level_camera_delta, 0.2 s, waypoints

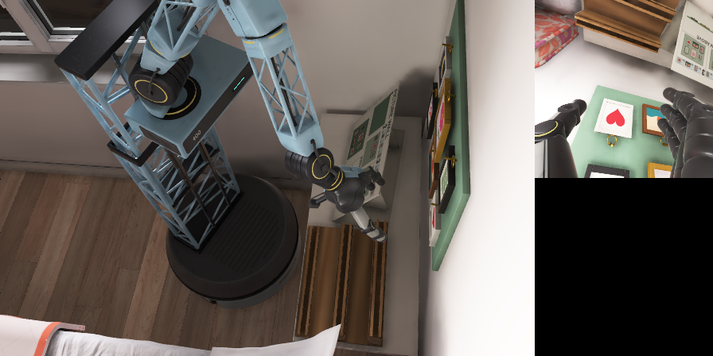R 99 1225 582, 53 85 -4, -7 10 99, 126, tips 0 -76 176, 30 73 178, 0 73 178, -30 74 179. Camera 1674, -12 86 49, 99 14 0

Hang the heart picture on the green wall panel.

done
